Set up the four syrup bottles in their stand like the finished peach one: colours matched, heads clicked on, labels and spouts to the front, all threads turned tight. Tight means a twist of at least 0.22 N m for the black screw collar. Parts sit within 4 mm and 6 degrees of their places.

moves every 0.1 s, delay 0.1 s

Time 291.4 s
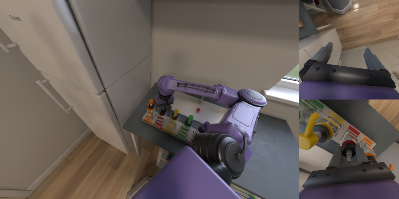C546 R522628351500600499400499491038e601577324 L402533260500600500421500438094e408517186 E462546

R501499500500532499500
hold
hold
hold
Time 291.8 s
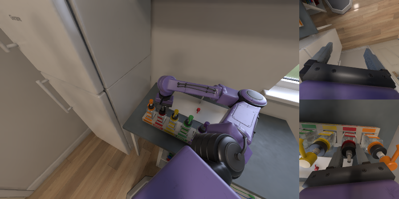C546 R522628350499600500404499527038e602577324 L402533260500600500421500438094e408517186 E462546

hold
R501499500500500499511
hold
hold
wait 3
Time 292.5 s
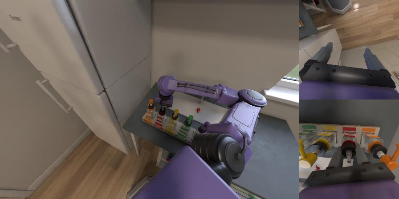C546 R522628350499600500404499527038e602577324 L402533260500600500421500438094e408517186 E462546

hold
hold
R501485500
R504468501500501500500
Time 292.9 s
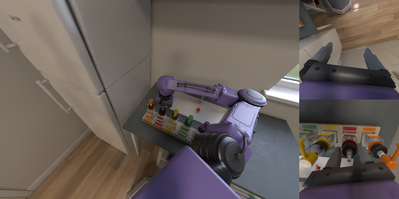C546 R522627351500600500404500527049e601576324 L402533260500600500421500438094e408517186 E462546

R515447505499501501500
R530440510498502501500
R551454517496502502500
R568479523495503502500
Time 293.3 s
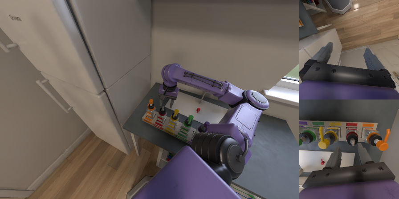C546 R527612353499600499404500529049e603577323 L402533260500600500421500438094e409517186 E462546

R578507527494504502500
R580526528494504502491
R580537527494504501500
R579541526494504501500
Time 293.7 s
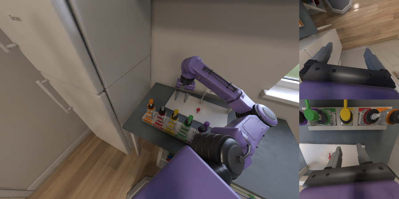C546 R554614362495600492406498533040e610588309 L402532260500600500421500438094e408517186 E462546

R579542525494504501500e507518476
R578544525494504501500e504512484
R577548525495504501500
R573551524495503501500
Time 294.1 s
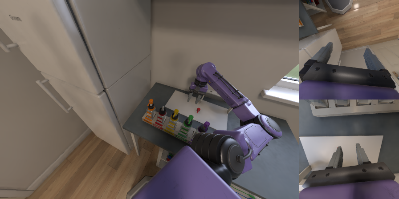C546 R579628371493599485407499538040e612593303 L402532260500600500421500438094e408517186 E462546

R563555520496503500500
R550556515497502500500e490522505
R532547510e491520504
R518536505e492518503
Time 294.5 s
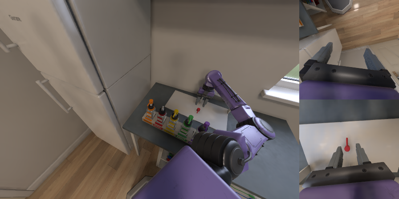C546 R597645377491598481409499540040e610599304 L402532260500600500421500438094e408517186 E462546

R507522502
R503513500
R501506500
hold
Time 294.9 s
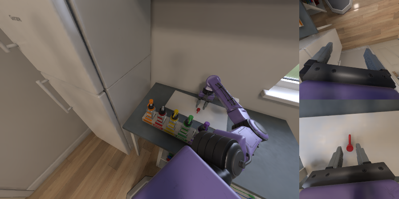C546 R599651377491598481408500540040e608602304 L402533260500600500421500438094e408517186 E462546

hold
hold
hold
R499509499
R499518499500499500500
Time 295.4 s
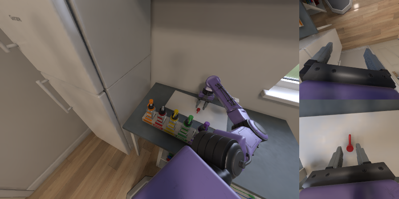C546 R599652378491598481408500540040e608602304 L402533260500600500421500438094e408517186 E462546

R499522498
R499520499
R499514500500499500500
R500509500e497506501
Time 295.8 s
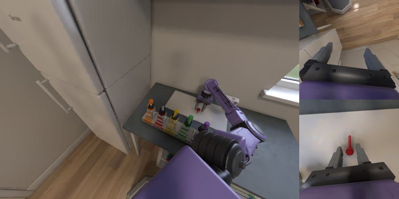C546 R598659377492598481408500539040e607605304 L402533260500600500421500438094e408517186 E462546

R500504500
hold
hold
hold
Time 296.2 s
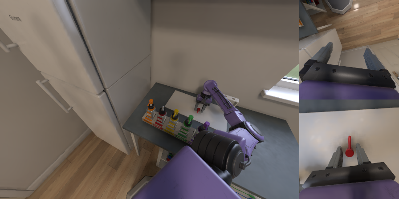C546 R598660377492598481408500539040e607606304 L402532260500600500421500438094e408517186 E462546

R500500500500500500460
hold
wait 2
R499498500
R495485498
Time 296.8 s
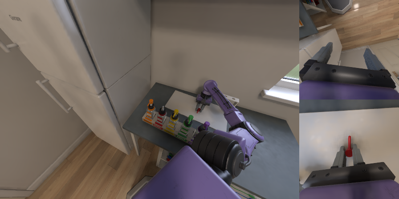C546 R598660377492598481408500539022e607606304 L402532260500600500421500438094e408517186 E462546

R487469496500499500500
R470453489500497500500e510481496
R452445483500495500500e510479497
R437444477500494500500e510475499
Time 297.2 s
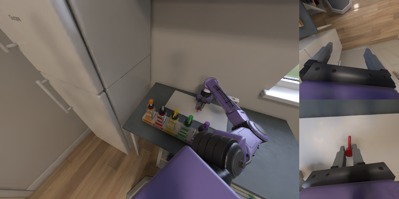C546 R593650375492598481407500538022e610601302 L402533260500600500421500438094e408517186 E462546

R428447474499493500500e508472505
R424451472499492500500e504471512
R422452471498492500500e500471519
R422453471499492501500
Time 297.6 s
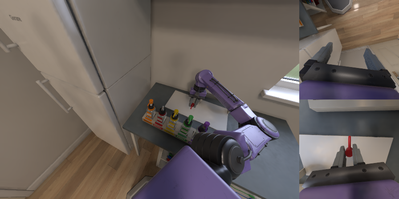C546 R571633367495598482405500530022e612592305 L402533260500600500421500438094e408517186 E462546

R421453470499492501500
R421454470499492501500
R421456470499492501500
R424464472499493501500
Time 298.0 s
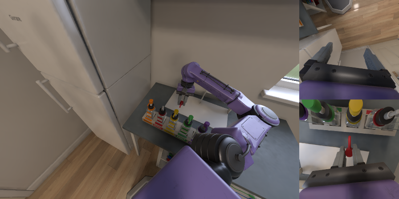C546 R545617358496598481402500521022e607582316 L402532260500600500421500438094e408517186 E462546

R429473474499493501500
R446489480
R465501487499497501500
R483508493
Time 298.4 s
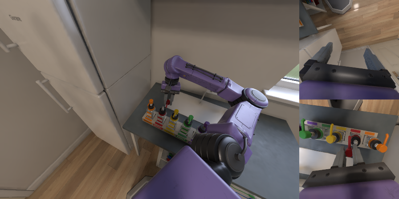C546 R524610350498598480401501514022e600573327 L402533260500600500421500438094e409517186 E462546

R493508498
R498505500
hold
R500501500
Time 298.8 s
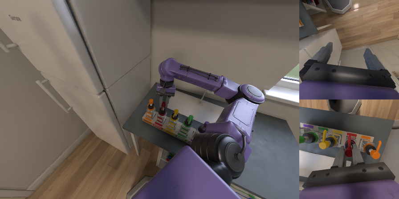C546 R521612349497598479401500514022e598573327 L402532260500600500421500438094e408517186 E462546

hold
hold
hold
R500503500500499500500
R500506500
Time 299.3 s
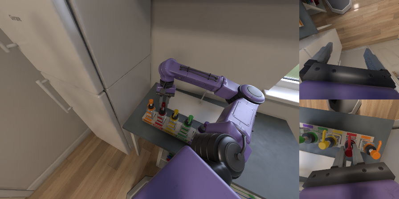C546 R521612349497598479401500514022e599573327 L402532260500600500421500438094e408517186 E462546

R500508500
R500508500
R499506500500506500500
R499505500500512500500
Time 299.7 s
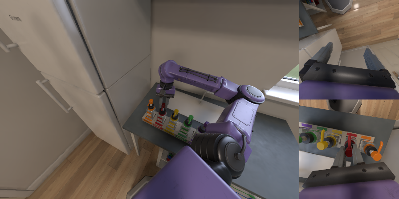C545 R521614349497598479401500514022e599573327 L402532260500600500421500438094e408517186 E462546

R499505500500517500500
R499507500500518500500
R499514500500513499500
R499520500
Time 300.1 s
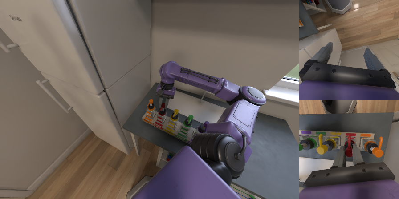C545 R521615349493598481405500532022e600574326 L402532260500600500421500438094e408517186 E462546

R500520500
R500519500500501500500
hold
R500514500499500500500
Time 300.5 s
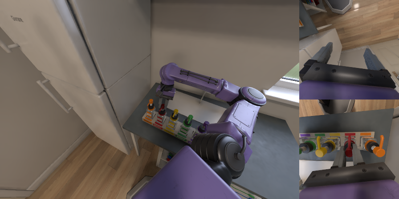C545 R521617350493598482406499534022e600575327 L402533260500600501421500438094e408518187 E462546

R500506501
R500497501
R500495500
R500494500499500500500
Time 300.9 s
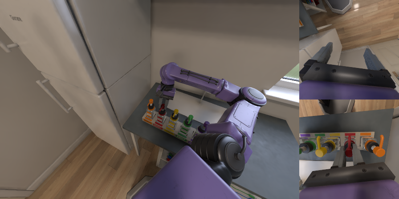C546 R521616349493598481406500534022e600575325 L402532260500600500421500438094e408517186 E462546

R500494499
hold
hold
hold
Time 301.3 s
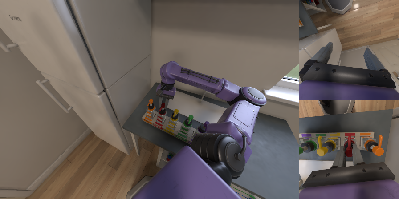C545 R521615349493598481406500534022e600574326 L402532260500600500421500438094e408517186 E462546

hold
R500502500
R500504500
R500504500
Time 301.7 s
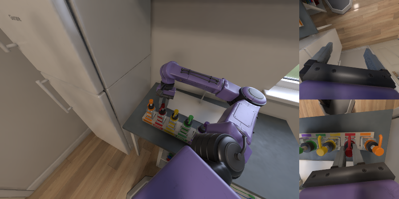C546 R521615349493598480406500534022e600574325 L402532260500600500421500438094e408517186 E462546

R500503500500500500511
hold
hold
hold
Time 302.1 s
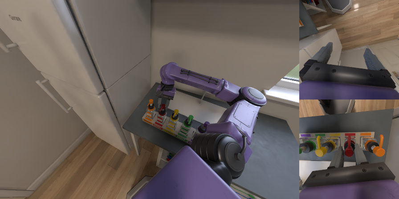C546 R521616349493598481406500534033e600575326 L402532260500600500421500438094e408517186 E462546

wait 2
R500488499
R499473497501500499500
R496452493503500499500
R493439489506500498540
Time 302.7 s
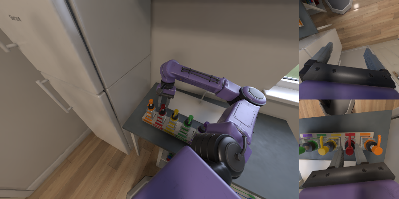C546 R520609348493598481406500534033e600573326 L402532260500600500421500438094e408517186 E462546

R492437487506500498540
R492444487506500497540
R494459490504500498525
R496473493503500498500
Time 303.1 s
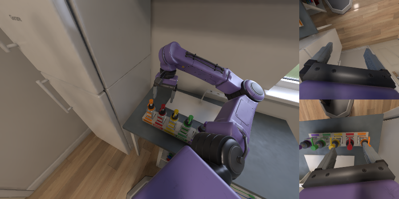C546 R518590344496599488406500534094e596567330 L402532260500600500421500438094e408517186 E462546

R498487496502500499500
R499496497
hold
hold
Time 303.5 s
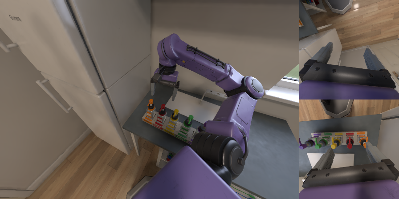C546 R518587343497599490406500534094e595565330 L402532260500600500421500438094e408517186 E462546

hold
hold
hold
hold
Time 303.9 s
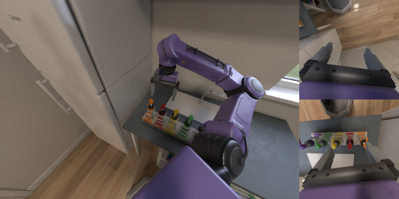C546 R518587343497599490406500534094e595565330 L402532260500600500421500438094e408517186 E462546

hold
hold
hold
hold
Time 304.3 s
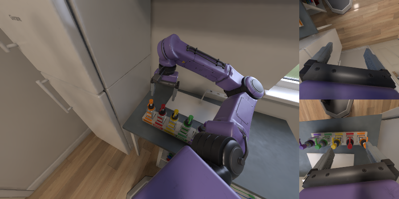C546 R518587343497599490406500534094e595565330 L402532260500600500421500438094e408517186 E462546

done
